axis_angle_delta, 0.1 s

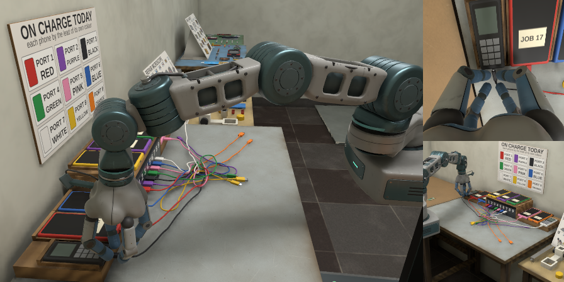R 670 366 57, 9 0 -100, -75 -66 -6, 22, tips 0 -20 157, 21 0 157, 0 20 158, -20 0 157. Base. Camera 432 862 530, 11 -90 -42, -99 -12 0

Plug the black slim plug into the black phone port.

position: 0.0 -0.1 -0.2; gripper: 2.2; thumb: 0.0 0.0 0.0; index: -0.1 0.0 0.0; middle: 0.0 0.0 0.0; ring: 0.1 0.0 0.0
base: 0.0 0.0 0.0
